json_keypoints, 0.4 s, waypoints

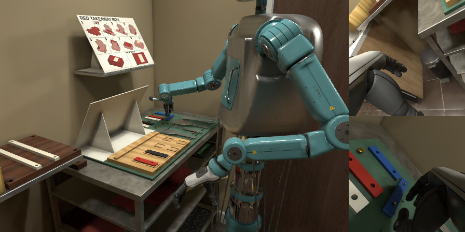R 368 -534 908, -3 -7 -100, -33 -94 8, 8, tips 17 30 106, 18 64 108, 6 43 74. L 270 330 904, 0 0 -100, -100 0 0, 96, tips 15 12 123, 21 -106 124, 4 -106 125. Base. Camera 347 1008 1432, -1 -95 -32, -100 1 0
{"right": {"points": [371.4, -525.1, 1028.0, 372.2, -520.3, 907.3, 363.0, -547.1, 909.5], "thumb": [17.5, 30.2, 106.0], "index": [17.7, 63.8, 108.0], "middle": [6.0, 43.4, 74.1]}, "left": {"points": [269.8, 329.9, 1024.3, 211.8, 330.0, 904.3, 327.8, 330.0, 904.3], "thumb": [15.2, 12.0, 123.1], "index": [21.2, -105.6, 124.2], "middle": [4.1, -106.2, 125.3]}, "base": [0.0, 0.0, 0.000]}

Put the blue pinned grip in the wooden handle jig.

{"right": {"points": [370.4, -537.1, 1017.0, 371.3, -532.3, 896.3, 361.7, -559.1, 898.5], "thumb": [17.4, 29.6, 106.1], "index": [17.9, 63.9, 107.2], "middle": [5.8, 43.8, 73.6]}, "left": {"points": [269.8, 330.1, 1024.2, 211.8, 330.1, 904.2, 327.8, 330.1, 904.2]}, "base": [-0.1, -0.1, 0.000]}
